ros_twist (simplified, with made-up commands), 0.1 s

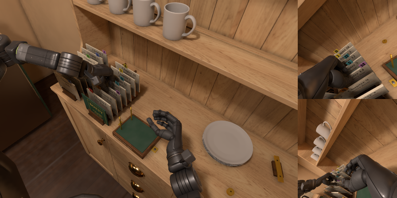R 483 -50 211, -17 99 0, 99 17 1, 19, tips 15 30 124, 21 64 125, 4 64 125, -13 65 121, -28 66 109. L 478 233 140, 9 1 -100, -98 -16 -9, 0, tips 15 -39 125, 16 -55 126, 6 -44 74, -10 -40 66, -21 -39 60. Base. Camera 219 -300 726, 45 47 -76, 75 -66 3

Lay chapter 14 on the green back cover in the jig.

right_twist: {linear: {x: 0.000, y: 0.000, z: 0.000}, angular: {x: 0.00, y: 0.00, z: 0.00}}
right_gripper: {position: 0.019}
right_thumb: {thumb_x: 0.000, thumb_y: 0.000, thumb_z: 0.000}
right_index: {index_x: 0.000, index_y: 0.000, index_z: 0.000}
right_middle: {middle_x: 0.000, middle_y: 0.000, middle_z: 0.000}
right_ring: {ring_x: 0.000, ring_y: 0.000, ring_z: 0.000}
right_little: {little_x: 0.000, little_y: 0.000, little_z: 0.000}
left_twist: {linear: {x: 0.000, y: 0.000, z: 0.000}, angular: {x: 0.00, y: 0.00, z: 0.00}}
left_gripper: {position: 0.000}
left_thumb: {thumb_x: 0.000, thumb_y: -0.021, thumb_z: -0.010}
left_index: {index_x: -0.001, index_y: 0.017, index_z: -0.011}
left_middle: {middle_x: 0.000, middle_y: -0.001, middle_z: -0.011}
left_ring: {ring_x: 0.001, ring_y: 0.001, ring_z: -0.010}
left_little: {little_x: 0.000, little_y: 0.000, little_z: 0.000}
cmd_vel: {linear: {x: 0.000, y: 0.000}, angular: {z: 0.00}}
